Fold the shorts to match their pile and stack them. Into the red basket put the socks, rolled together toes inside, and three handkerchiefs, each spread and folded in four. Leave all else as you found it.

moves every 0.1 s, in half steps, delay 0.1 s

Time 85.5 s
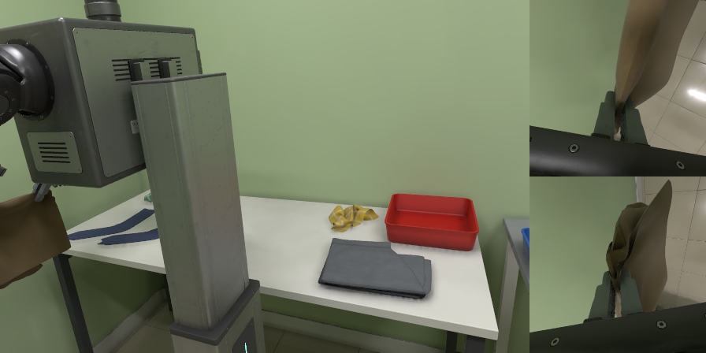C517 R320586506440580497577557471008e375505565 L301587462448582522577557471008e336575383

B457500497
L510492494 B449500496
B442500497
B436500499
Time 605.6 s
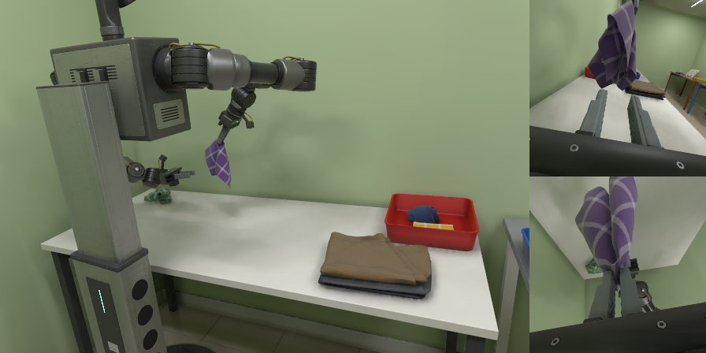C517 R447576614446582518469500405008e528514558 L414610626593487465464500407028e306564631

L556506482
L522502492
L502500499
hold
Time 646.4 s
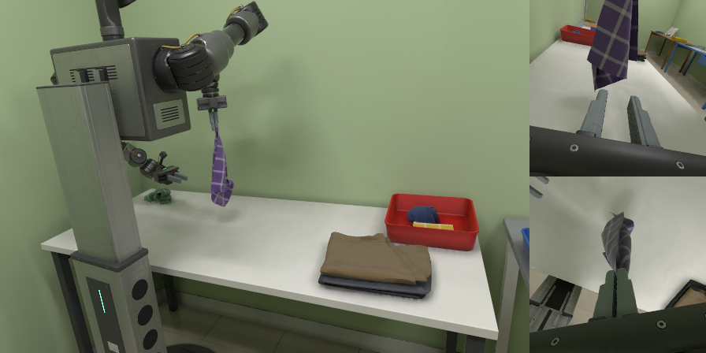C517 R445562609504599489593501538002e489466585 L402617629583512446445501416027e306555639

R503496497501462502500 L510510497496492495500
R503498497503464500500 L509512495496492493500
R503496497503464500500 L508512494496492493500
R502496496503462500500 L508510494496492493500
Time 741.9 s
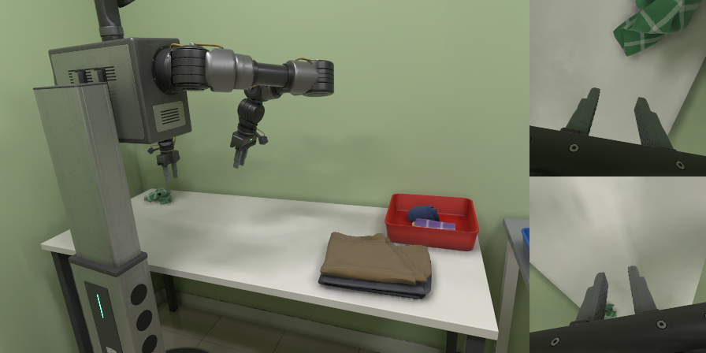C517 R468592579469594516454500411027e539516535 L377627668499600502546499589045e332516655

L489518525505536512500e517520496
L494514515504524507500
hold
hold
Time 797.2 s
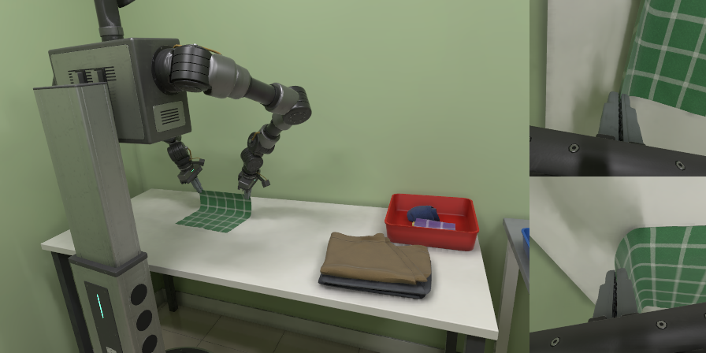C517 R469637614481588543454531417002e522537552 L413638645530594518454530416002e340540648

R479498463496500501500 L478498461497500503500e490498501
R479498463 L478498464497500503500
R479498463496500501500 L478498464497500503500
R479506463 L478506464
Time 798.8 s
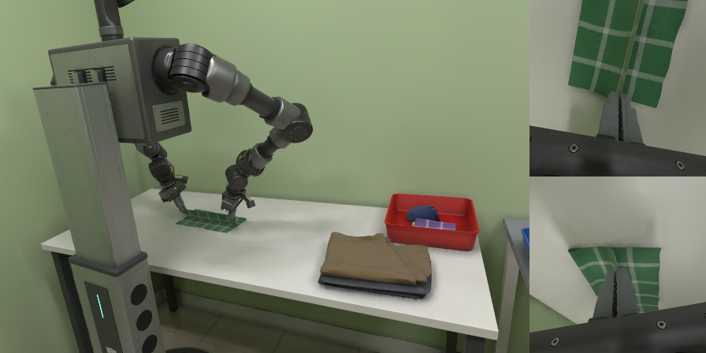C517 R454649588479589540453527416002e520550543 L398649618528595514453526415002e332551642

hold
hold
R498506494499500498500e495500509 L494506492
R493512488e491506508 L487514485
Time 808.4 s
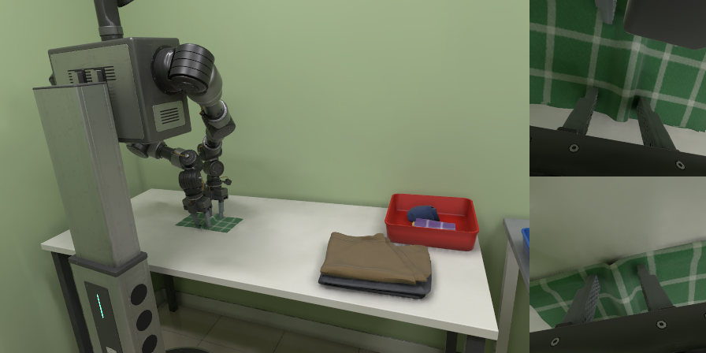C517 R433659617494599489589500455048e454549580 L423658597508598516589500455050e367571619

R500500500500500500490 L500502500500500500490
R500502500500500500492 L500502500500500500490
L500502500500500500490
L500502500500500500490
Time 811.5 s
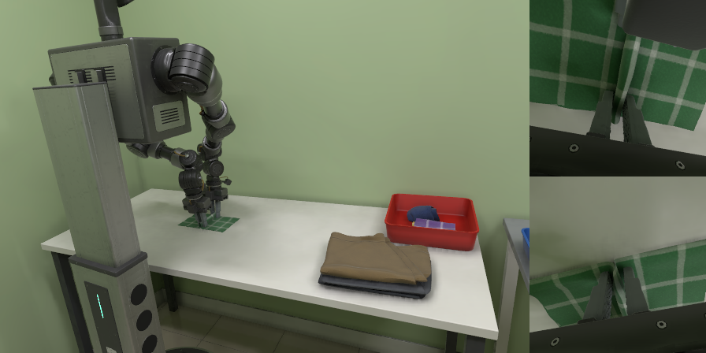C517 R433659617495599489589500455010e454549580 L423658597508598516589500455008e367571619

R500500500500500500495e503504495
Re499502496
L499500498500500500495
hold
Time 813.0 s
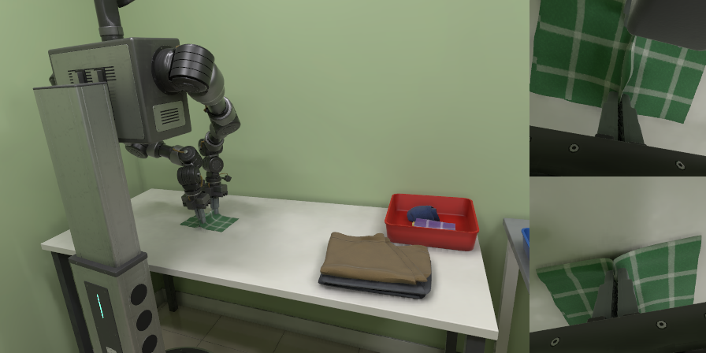C517 R433654617495599489589500455003e459547582 L423654597510598515589498454003e365571620

hold
hold
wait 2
L502498499
hold
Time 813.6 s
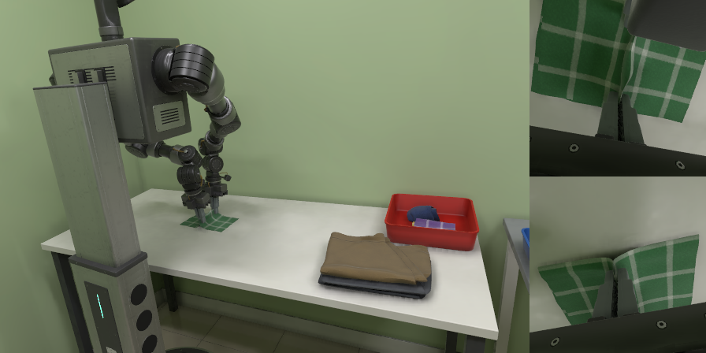C517 R433654617495599489589500455003e459547582 L423654597510598515589498454003e365571620

L500500497
L500500497
hold
hold
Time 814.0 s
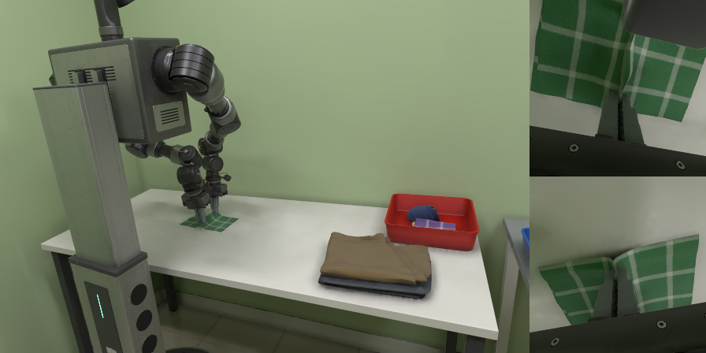C517 R433654617495599489589500455003e459547582 L423654596510598515589498454003e365571620

L500500500
R501492502 L500494500499504498500
R501476502500502500500 L501476502496508495500
R503460503 L500460503496512493500
R503452503 L500454503495514491500
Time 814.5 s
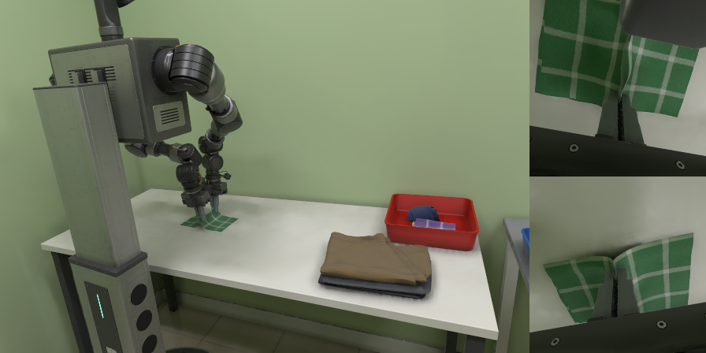C517 R433651617495599489589500455003e461546582 L423651597512598513587496451003e364571621

R503448503500502500500 L500450503494516492500
R504440505500506500500 L502442506495520494500e492466538
R505434506500508500500 L504434507495522494500e504448549
R507432505498510501500 L502432509495524494500e512430558
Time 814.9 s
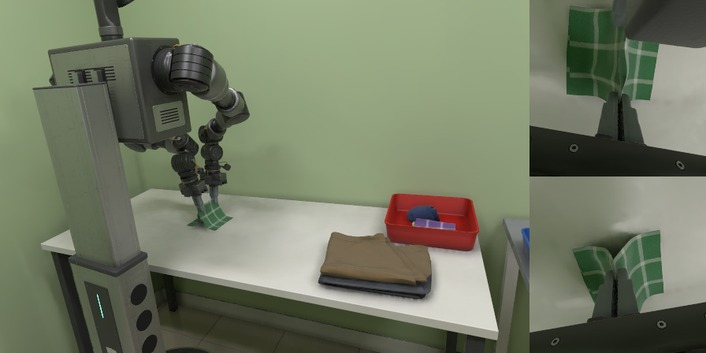C517 R434640618495599490588500452003e468539584 L423640597519598508580489441003e361566627

R509434505498510501500 L502434509495522497500e515422558
R510442502500512503500 L501442510496518498500e519426547
R510448502500514503500 L499450508497516500500e521430537
R510454499501514504500 L498454507500516500500e520434533
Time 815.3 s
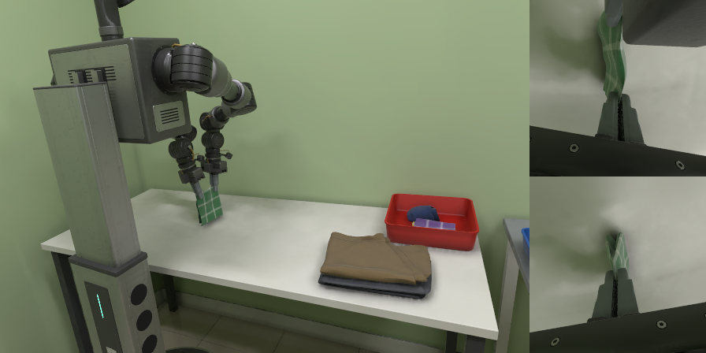C517 R436627618492599490583501445003e478530586 L423627600522597502570486430003e364549639

R511452501501516504500 L501452507500516500500e520436527
R513454500501516504500 L501454507500516500500e514446522
R510456499501518504500 L501456507501516502500e513452518
R510460497501522504500 L498460510505516503500e524446513
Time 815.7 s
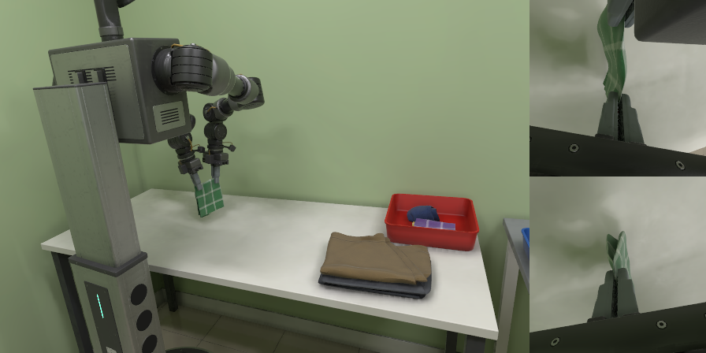C517 R438618619489599493577504436003e485526584 L423618601522597501562486423003e367538644

R509464492503526503500 L496462508508518506500e537434510
R512464490504528505500e545482485 L496464508509518508500e545426507
R512464490504528505500e545474485 L498464507512518508500e546424505
R511466488504530505500e544480484 L498466507512518508500e547424500
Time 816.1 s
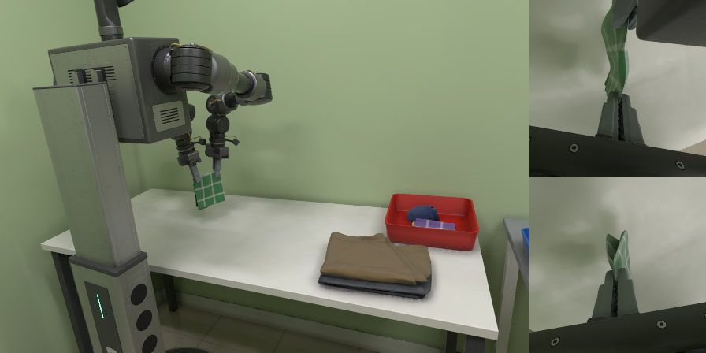C517 R440611618485599497565507425003e491524582 L423611603519598503554492416003e373528646

R509466489504530505500e540488482 L496466508511518507500e543428492
R511466491505530503500 L496464508511518507500e536438493
R509468489505528503500 L496468508509518505500e529440494
R508474488504528502500 L499472508507522505500e519446497
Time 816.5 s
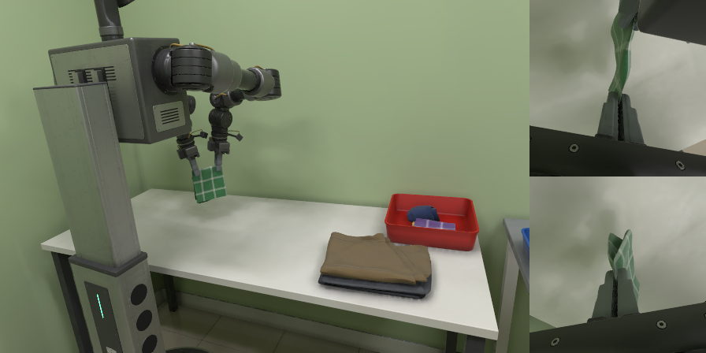C517 R442605615483598503548511413003e499521579 L422605604516598509543501410003e381514645

R508478485500530500500e519480492 L501478507505526503500e510458499
R508482485499532498500e512474498 L501480507504528502500
R507480484499530498500e513472497 L501480507503526500500
R506482485500530500500e513484494 L501482507503526500500
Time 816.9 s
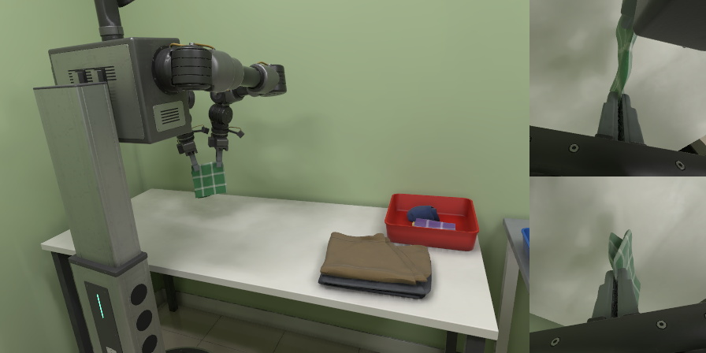C517 R444600613484598508529512405003e504517577 L422600606515598510527506404003e383506645

R507480484500530500500e509476498 L501482507503526500500
R508480485500530500500e506468500 L502480506504526502500
R509484482499530498500e507474499 L504482507504526502500
R506490482499530498500 L505488506506528500500
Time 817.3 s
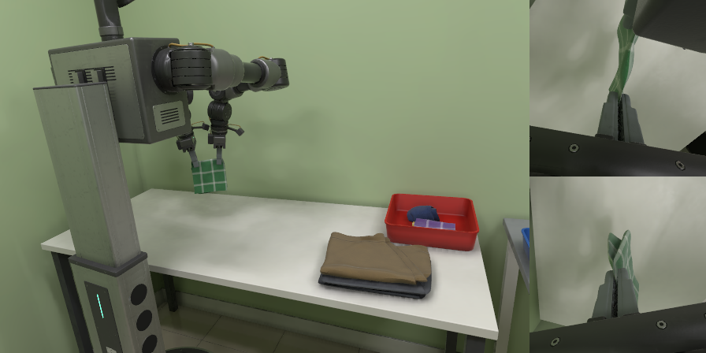C517 R445596610486598511510512401003e506512576 L423596607516598509510508401003e381502646

R506494482500528497500 L507496505503528500500
R506496485502528499500e503480500 L509498505503528500500
R507498484502528499500e501476502 L509498505504528502500
R506496482502528499500e501480502 L508496504506528500500
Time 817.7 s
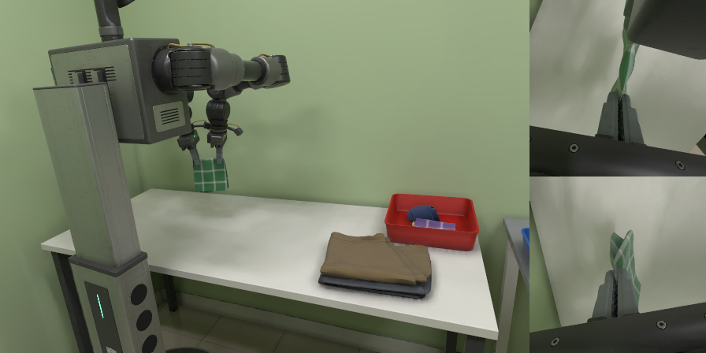C517 R446595606490599514490513401003e507510576 L424595608518598508490510401003e380501647

R505496481502528499500e498494501 L508496504504528499500
R506496482500528497500e498488504 L509496505504528499500
R504498486500524497500e495484507 L507496505503524500500
R502498493e497484505
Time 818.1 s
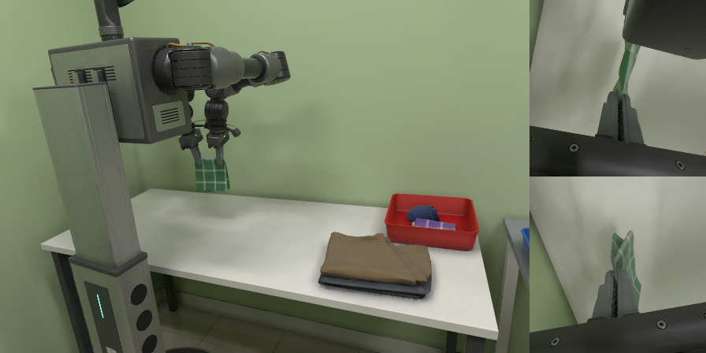C517 R448595603494598517470514406003e506506577 L426594609519598508470514406003e379500647

R500500497500504500500 L501500502
hold
R502500499
hold
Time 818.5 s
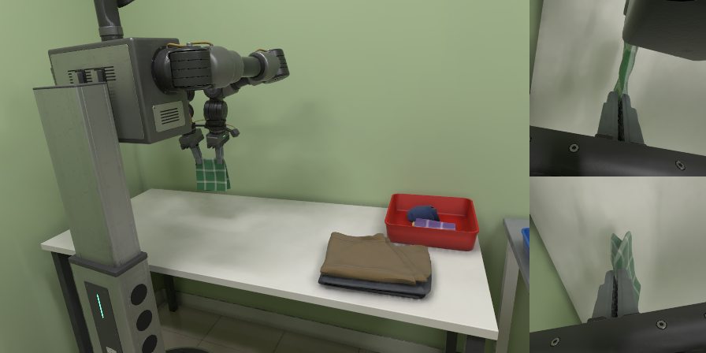C517 R448595602495598517468514406003e506505577 L426595610519598508468514406003e379500647

hold
hold
hold
hold
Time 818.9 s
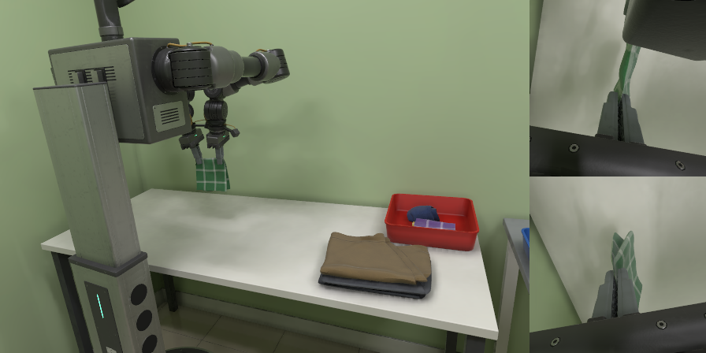C517 R448594602495598517468514406003e506505577 L426595609519598508469514406003e379500647

hold
hold
hold
hold
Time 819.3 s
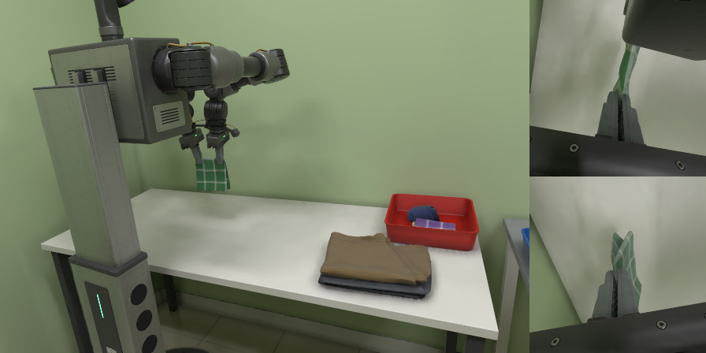C517 R448595602495598517468514406003e506505577 L426595609519598508469514406003e379500647

hold
B499500504
B498500510
B498500517
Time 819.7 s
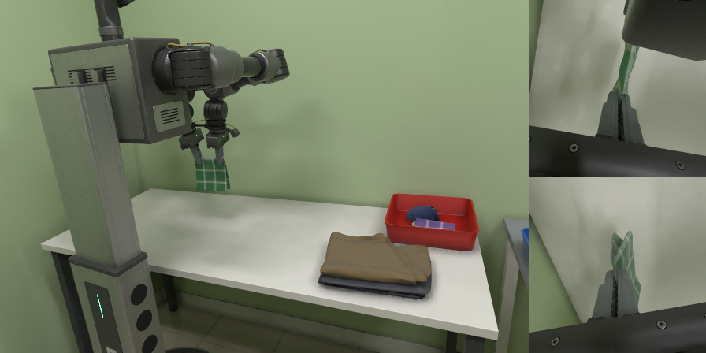C517 R447595602494598517469514406003e506505577 L426595610519598508469514406003e379500647

B497500524
B495500531
L496500501 B494500537
B493500543
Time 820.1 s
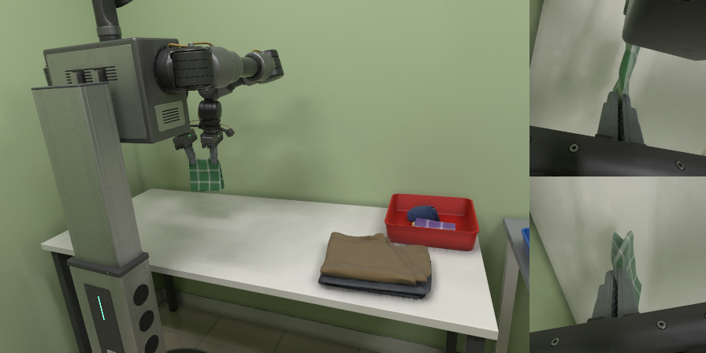C517 R440595605493598516476514404003e501505583 L418595611519598509476513404003e370500645

B492500550
R497500500 B492500555
B491499561
B490499564
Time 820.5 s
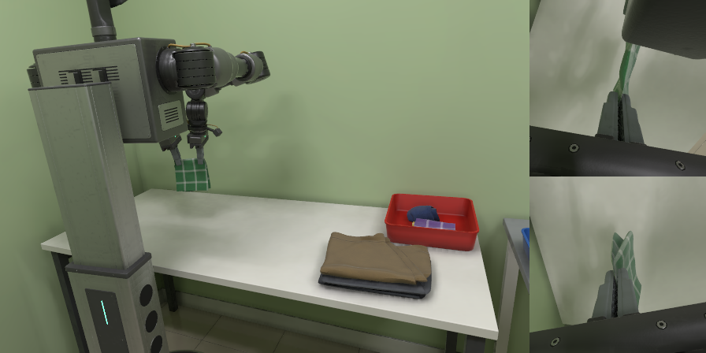C517 R424595609491598515490514401003e489505596 L402595611517598512491514401003e350500639

B489499569
L499498498 B488499574
B488499578
R499498498 B488499580
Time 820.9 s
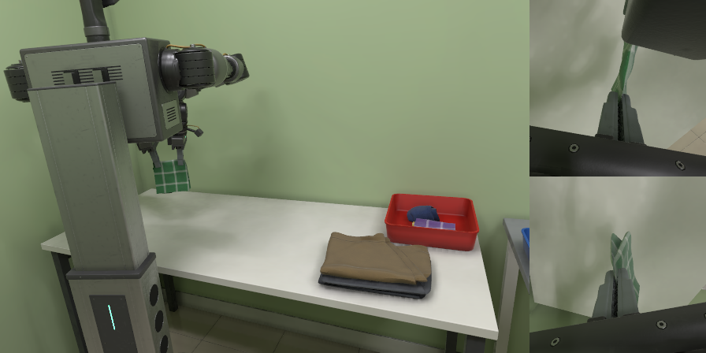C517 R399595610488598512513514402003e463505614 L377595607514598515514514402003e318500620

B487499583
B486499586
B486499587
B486499588
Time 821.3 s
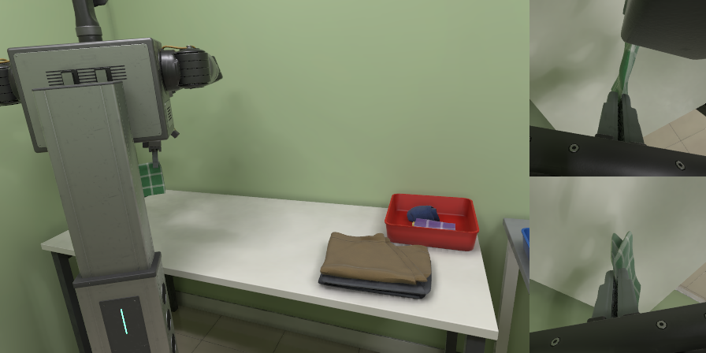C517 R374595606485598509537514408003e435505624 L353595597510598518537513408003e292500595

B486499589
B486499589
B487499588
B487499589
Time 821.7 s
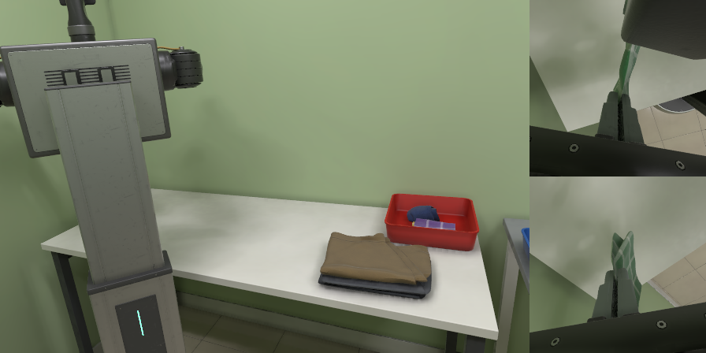C517 R349595594483598505559514420003e403505627 L331594580505598520559514420003e273500563

B487499587
B487499583
B487499582
B487499579
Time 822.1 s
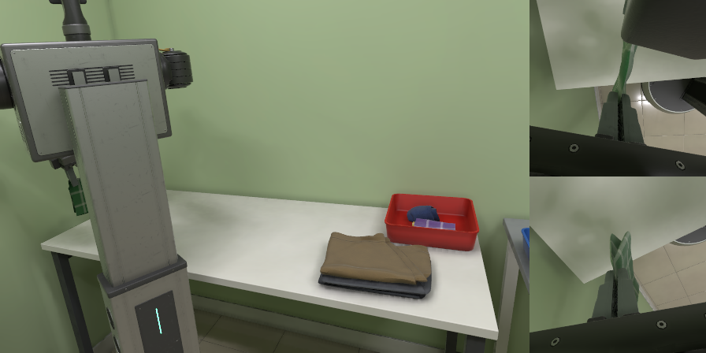C517 R329595577483598501576514437003e373505623 L314595559500598521577513437003e262500529

B488499575
B489499570
B490499566
R501500502 L501500502 B490499562
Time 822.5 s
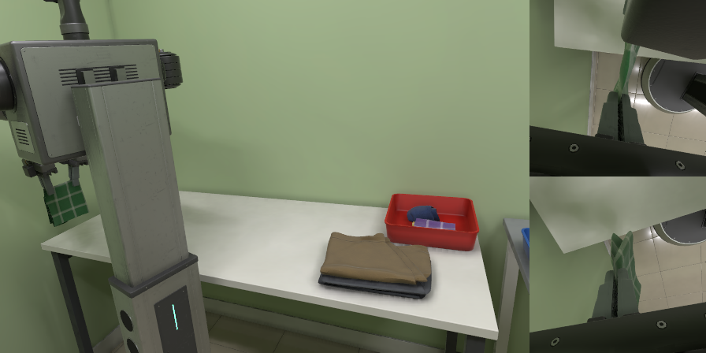C517 R317594561483598498587514452003e355505616 L306594541496598521587514453003e260500505

B491499556
B492499551
B493499545
R501500502 B494499539
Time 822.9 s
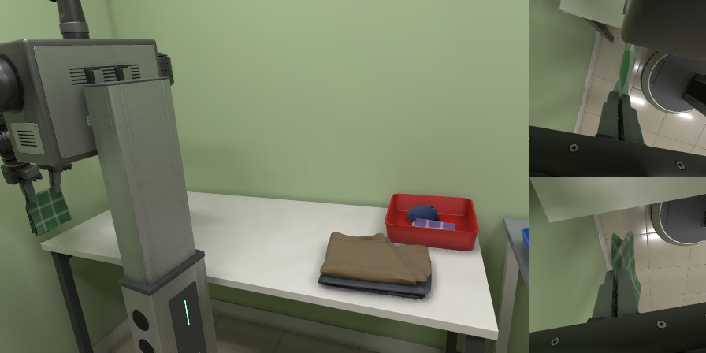C517 R309594546483598495593514467003e337505606 L301594525493598520593514467003e262500481

B495499532
B496499525
L501500502 B497499518
R503500503 B499499512
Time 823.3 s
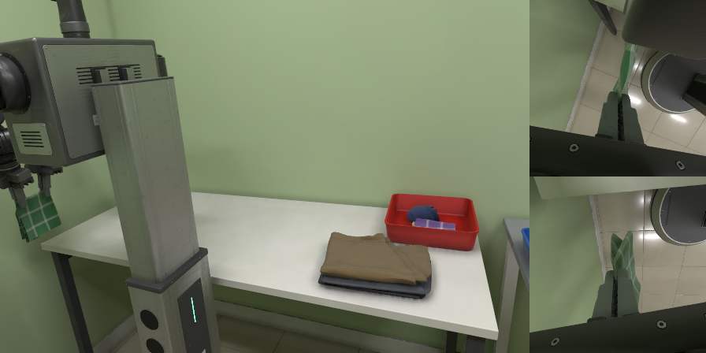C517 R305594537484598494596514476003e326505597 L300594515491598519596514476003e266500465

L501500504 B499499506
B496499502
B490499500
L503498497 B482499499
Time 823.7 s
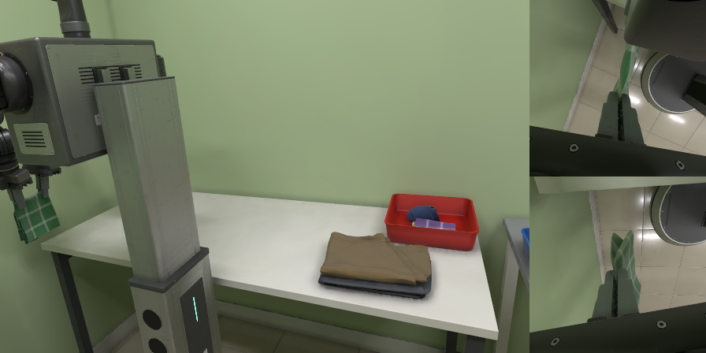C517 R306595536484598493596514477003e326505596 L301595514491598518596513477003e268500463

B473500498
B465500496
R506496498 B457500496
B450500498
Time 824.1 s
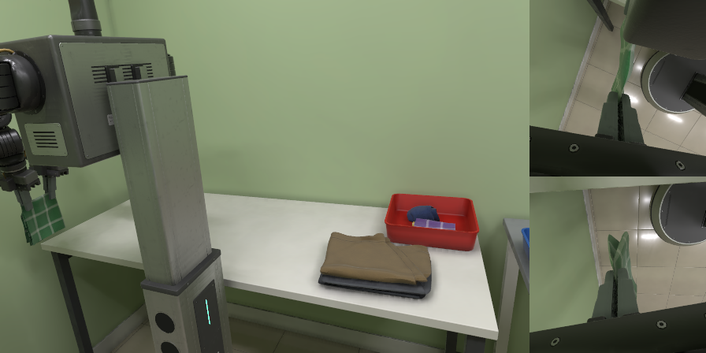C517 R316595530484598493596514477003e334505592 L311595508491598519597513478003e276500459

B444500498
B440500499
B434500499
B430500499
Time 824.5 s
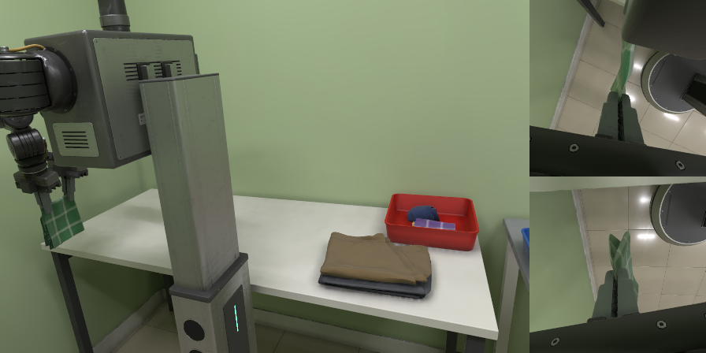C517 R341595520484598493596514478003e361505580 L336595497491598518597513478003e303500447

B428500499
B426501500
B426501500
B426501501
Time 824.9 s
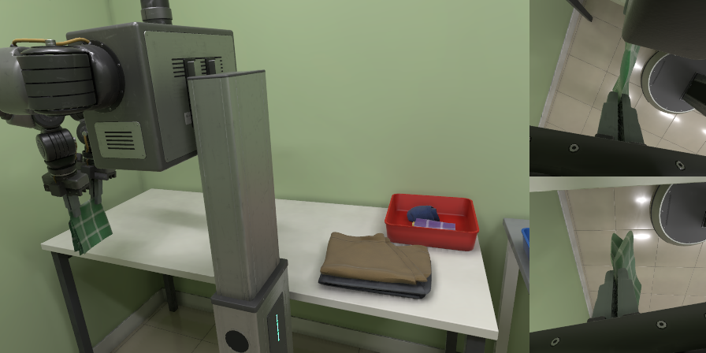C517 R366594509484598493596514478003e381505571 L361594487490598519597514478003e324500438

B427500503
B429500503
B432500502
B435501501
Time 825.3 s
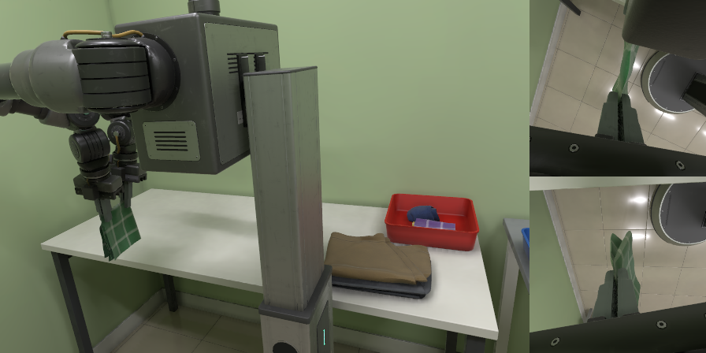C517 R393594497484598493597514478003e409505559 L388594474490598519597514479003e352500425

B440500502
B446500503
B453500502
B460500500
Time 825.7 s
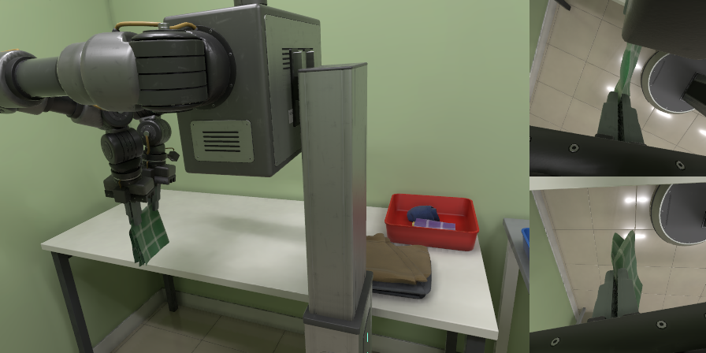C517 R416594487484598493597514479003e431505549 L411594465490598519597514479003e376500415

B467500501
B475500501
B483500501
B492500501
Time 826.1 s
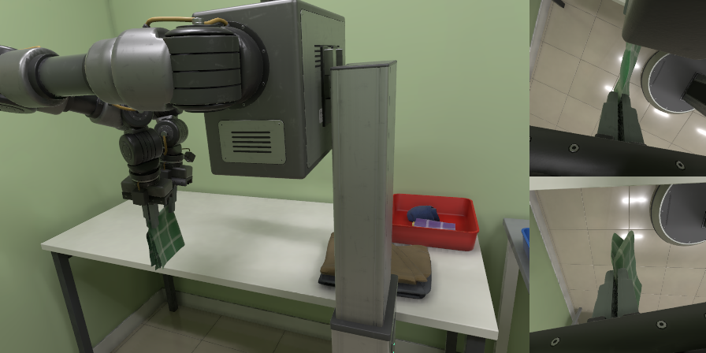C517 R427594482484598493597514479003e445505543 L423594460490598519597514479003e389500409

B498500498
B500500491
B500500481
B500500471
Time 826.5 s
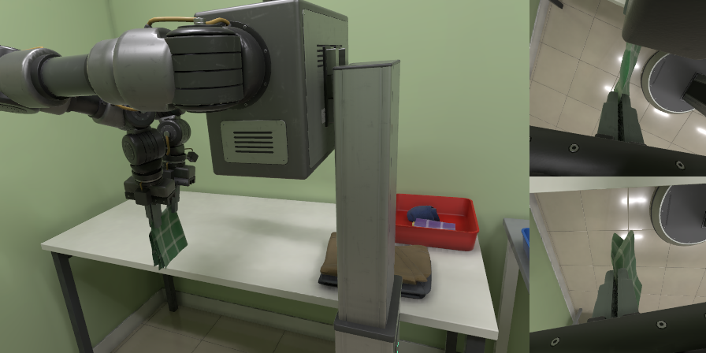C517 R428595483484599493596514477003e448505543 L423595461491598519597513478003e391500410

R505498503 L505498503 B500500461
B500500452
R503500503 L503500503 B500500444
B500500438
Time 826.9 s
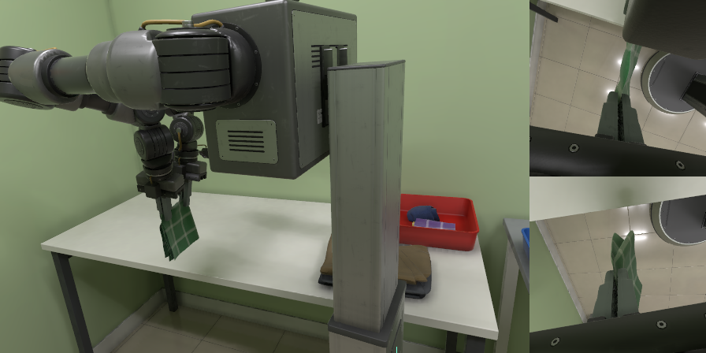C517 R436594494483598495593514466003e460505551 L428594473493598520593514466003e389500424

B500500431
B500500425
L503498500 B500500420
R504500502500502500500 L503498500498502501500 B500500418
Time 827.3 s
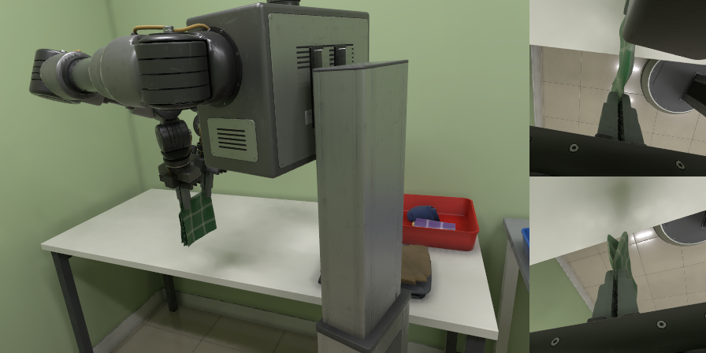C517 R450595510483598499584514448003e485505561 L438595491497598521585513448003e391500450

B500500415
L500500500 B500500415
B500500416
B500500415
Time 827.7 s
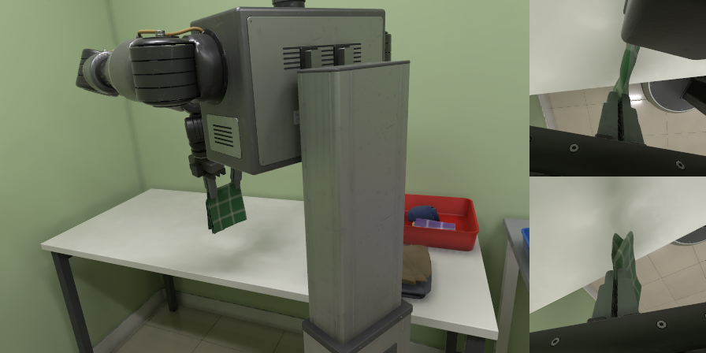C517 R472595525483598503569514429003e517505566 L455594509502598520569514429003e399500481

B500500418
B500500422
B500500427
R499498498 B499500433
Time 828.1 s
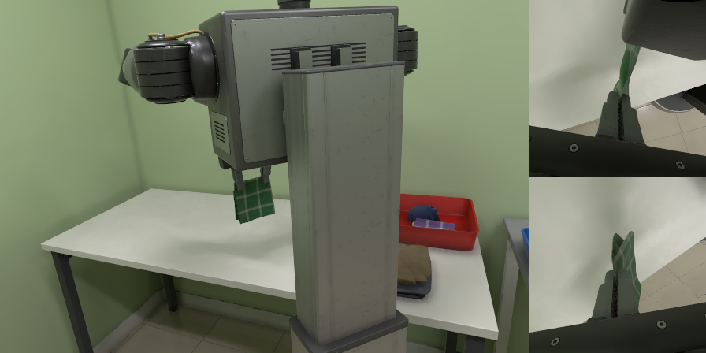C517 R495595534484598507550514415003e549505563 L475594523506598519550514415003e414500508

L499500498502500499500 B499500439
B500500446
B500500455
R497500500 L497500500 B500500464
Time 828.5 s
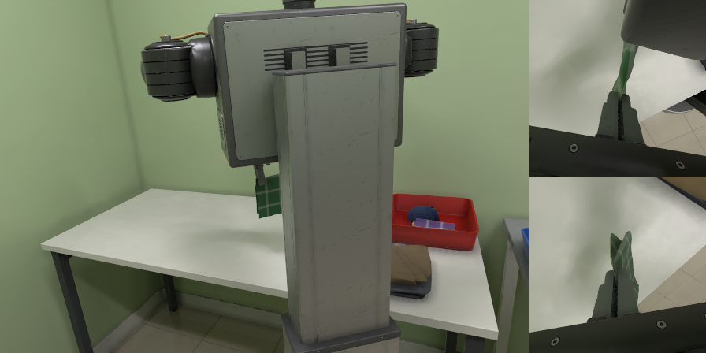C517 R514594537485598510534514407003e576505554 L493594529510598518534514407003e433500529

B500500473
R497500500 B500500483
R497500500 L496500498 B500500492
B501500493
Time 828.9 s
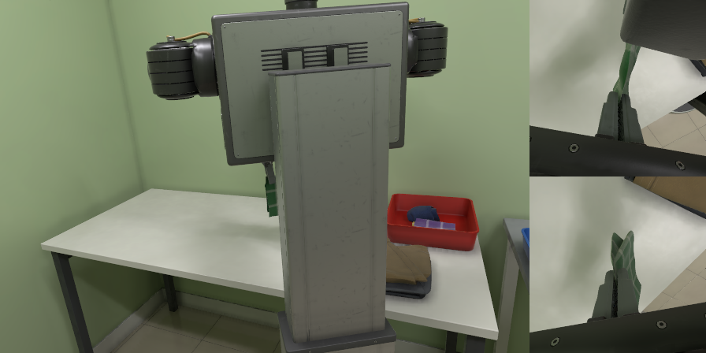C517 R520595537486598510528514405003e582505551 L499595531511598518529514405003e438500534

B503500486
B504500475
L504500502 B506500463
B508500452
